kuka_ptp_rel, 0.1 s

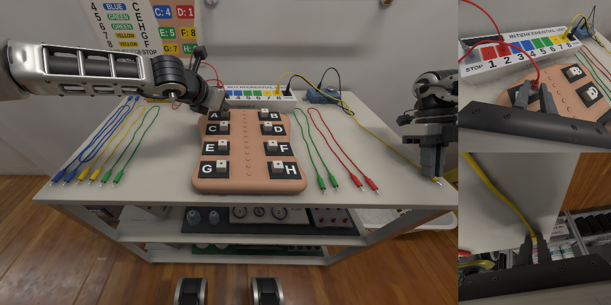R joints 107 54 -134 60 -72 110 -9, 372 -501 16, -64 -8 -77, 12 -99 0, 11. L joints 103 31 -108 100 -120 37 53, 573 19 85, 63 -45 -64, -59 -81 0, 20. Torso joints 231. Base. Head 0 46. Camera 121 0 346, 70 0 -72, 0 -100 0

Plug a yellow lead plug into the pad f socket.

R: PTP_REL {A1 1.51, A2 0.09, A3 0.23, A4 0.30, A5 -0.18, A6 1.58, A7 0.14}
R: GRIP(0.5)
L: PTP_REL {A1 1.40, A2 1.43, A3 0.46, A4 1.67, A5 1.60, A6 0.90, A7 -0.87}
